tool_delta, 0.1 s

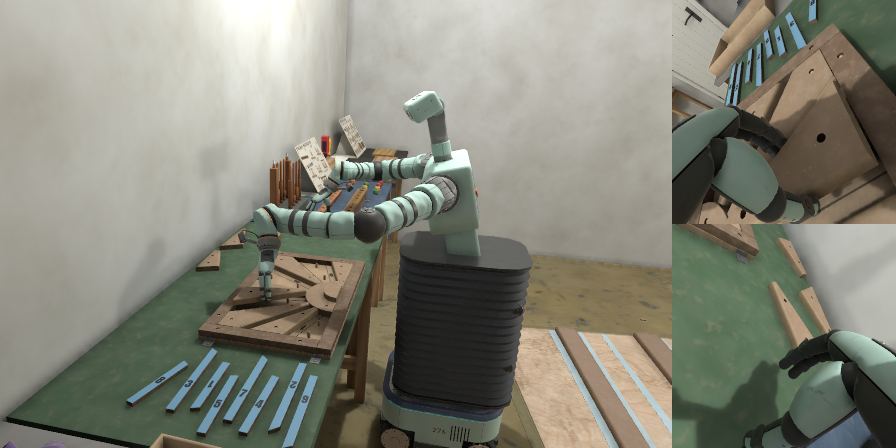R -46 573 1764, 0 100 1, -89 0 -46, 64, tips 12 1 104, 18 78 105, 3 78 105. L -172 596 1158, 2 100 0, -13 1 99, 49, tips 13 -9 104, 17 -71 106, 4 -70 105. Base. Camera 638, 1 32 95, 100 -4 0

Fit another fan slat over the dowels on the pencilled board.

R500500500500500500499t500500500i500501500m500501500 L500500504500500500485t501481498i499513499m500505499 B500500500
